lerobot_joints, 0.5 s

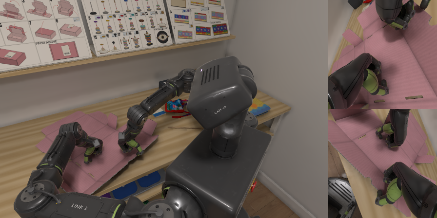R joints 97 27 -102 113 76 -75 76, 399 -40 780, -34 -8 -94, 91 20 -35, 12, tips 15 14 109, 20 37 69, 6 44 74, -10 41 66, -21 39 60. L joints 81 25 -87 75 95 -63 -31, 539 59 744, -3 18 -98, -22 96 18, 7, tips 14 -18 106, 20 -37 68, 6 -44 74, -10 -40 66, -22 -39 60. Torso joints 260. Base. Camera -79 387 1466, 49 -66 -57, -79 -61 2
{"right_j1.pos": 97.2, "right_j2.pos": 27.0, "right_j3.pos": -101.7, "right_j4.pos": 113.2, "right_j5.pos": 76.4, "right_j6.pos": -75.4, "right_j7.pos": 76.1, "right_grip.pos": 12, "right_thumb_x.pos": 15.4, "right_thumb_y.pos": 13.9, "right_thumb_z.pos": 108.5, "right_index_x.pos": 19.8, "right_index_y.pos": 37.4, "right_index_z.pos": 68.6, "right_middle_x.pos": 6.4, "right_middle_y.pos": 43.7, "right_middle_z.pos": 74.3, "right_ring_x.pos": -10.0, "right_ring_y.pos": 40.7, "right_ring_z.pos": 65.7, "right_little_x.pos": -21.1, "right_little_y.pos": 39.4, "right_little_z.pos": 59.7, "left_j1.pos": 80.9, "left_j2.pos": 25.5, "left_j3.pos": -86.9, "left_j4.pos": 75.0, "left_j5.pos": 95.2, "left_j6.pos": -63.3, "left_j7.pos": -31.1, "left_grip.pos": 8, "left_thumb_x.pos": 14.4, "left_thumb_y.pos": -18.0, "left_thumb_z.pos": 106.3, "left_index_x.pos": 19.6, "left_index_y.pos": -37.2, "left_index_z.pos": 68.0, "left_middle_x.pos": 6.1, "left_middle_y.pos": -43.6, "left_middle_z.pos": 74.2, "left_ring_x.pos": -9.9, "left_ring_y.pos": -39.9, "left_ring_z.pos": 66.3, "left_little_x.pos": -21.6, "left_little_y.pos": -39.0, "left_little_z.pos": 59.9, "t1.pos": 259.8, "forward.pos": 0.0, "left.pos": 0.0, "turn_left.pos": 0.0}

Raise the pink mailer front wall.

{"right_j1.pos": 97.3, "right_j2.pos": 25.3, "right_j3.pos": -99.7, "right_j4.pos": 105.3, "right_j5.pos": 84.9, "right_j6.pos": -77.5, "right_j7.pos": 68.2, "right_grip.pos": 9, "right_thumb_x.pos": 15.9, "right_thumb_y.pos": 16.6, "right_thumb_z.pos": 106.7, "right_index_x.pos": 19.8, "right_index_y.pos": 37.4, "right_index_z.pos": 68.5, "right_middle_x.pos": 6.4, "right_middle_y.pos": 43.8, "right_middle_z.pos": 73.7, "right_ring_x.pos": -10.0, "right_ring_y.pos": 40.7, "right_ring_z.pos": 65.2, "right_little_x.pos": -20.8, "right_little_y.pos": 39.4, "right_little_z.pos": 59.9, "left_j1.pos": 79.7, "left_j2.pos": 25.7, "left_j3.pos": -87.0, "left_j4.pos": 74.7, "left_j5.pos": 95.3, "left_j6.pos": -62.5, "left_j7.pos": -31.9, "left_grip.pos": 9, "left_thumb_x.pos": 15.7, "left_thumb_y.pos": -16.6, "left_thumb_z.pos": 106.2, "left_index_x.pos": 19.6, "left_index_y.pos": -37.2, "left_index_z.pos": 67.9, "left_middle_x.pos": 6.1, "left_middle_y.pos": -43.7, "left_middle_z.pos": 74.3, "left_ring_x.pos": -10.0, "left_ring_y.pos": -39.9, "left_ring_z.pos": 66.3, "left_little_x.pos": -21.1, "left_little_y.pos": -38.9, "left_little_z.pos": 59.3, "t1.pos": 259.5, "forward.pos": 0.0, "left.pos": 0.1, "turn_left.pos": 0.0}
